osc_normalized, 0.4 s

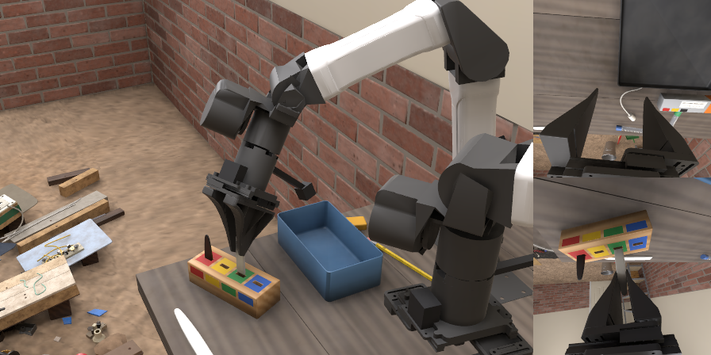R 444 -366 93, 53 31 -79, -50 87 0, 13. L 271 -32 114, 2 0 -100, 5 100 0, 75. Camera 653 362 644, -29 -82 -50, -94 34 -3

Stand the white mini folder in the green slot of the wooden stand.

[0.001, 0.001, -0.074, 0.000, 0.000, 0.000, 0.75, 0.000, 0.000, 0.000, 0.000, 0.000, 0.000, -1.00]
